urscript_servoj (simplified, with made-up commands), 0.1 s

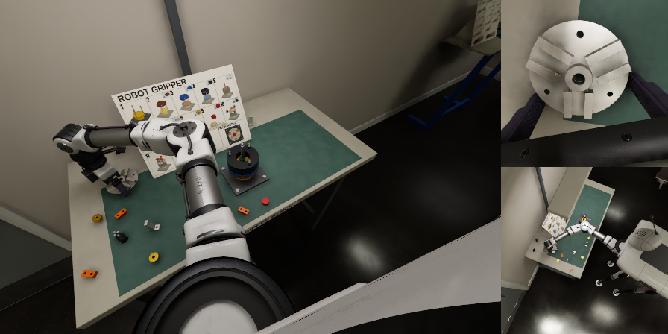R joints 9 87 -98 71 90 -81 118, 796 275 862, 0 0 -100, -83 -56 0, 110. Torso joints 685. Base. Head -21 51. Camera 241 -27 1471, 59 -22 -78, -36 -93 0
servoj([0.1605, 1.5194, -1.7179, 1.2458, 1.5664, -1.4189, 2.0628])
rq_move(1)
set_torso([0.685])
set_base([0.000, 0.000, 0.0000])
set_head([-0.3646, 0.8894])

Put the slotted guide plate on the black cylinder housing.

servoj([0.1701, 1.5180, -1.7162, 1.2441, 1.5646, -1.4189, 2.0524])
set_base([0.000, 0.000, -0.0002])
